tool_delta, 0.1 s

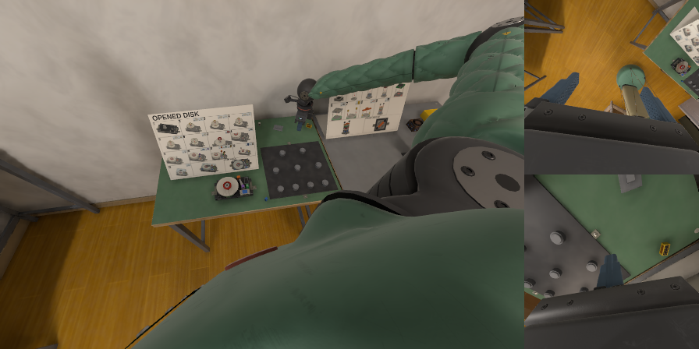R 189 681 700, 0 100 -1, 33 1 94, 0. L -680 128 87, 0 100 0, 85 0 52, 110. Base. Head -32 58. Camera 771, 0 85 53, 100 0 0

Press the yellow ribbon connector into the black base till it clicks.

R482553505499500507500 L500500500500500500500 B500500500 E501500
